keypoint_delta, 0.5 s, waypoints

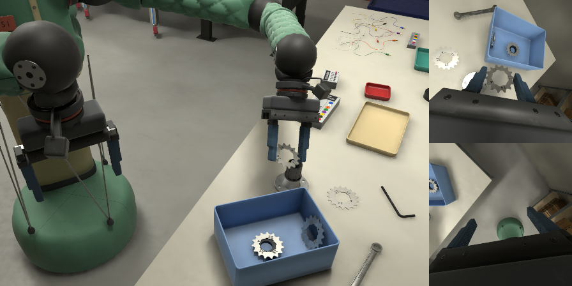R -209 447 450, 0 100 0, -88 0 -48, 110. L 155 561 635, -6 80 -59, -95 -23 -21, 58. Camera 690, 0 64 77, 100 -1 0

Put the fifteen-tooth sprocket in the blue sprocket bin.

R499500500501499500501499500 L466478373467541632452539630
